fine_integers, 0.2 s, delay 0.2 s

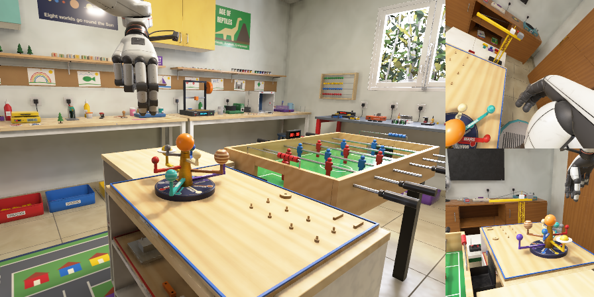R 542 45 1056, 0 1 -100, -32 -95 -1, 90, tips 21 11 177, 34 121 178, 9 122 178, -14 57 93, -31 56 85. Base. Camera 292 -677 1101, 56 80 -21, 82 -57 2
54247,4491,105636,-30891,5118,8,8976,2123,1059,17666,3417,12140,17817,923,12189,17820,-1400,5733,9349,-3059,5561,8453,0,0,0

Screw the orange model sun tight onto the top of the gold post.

done
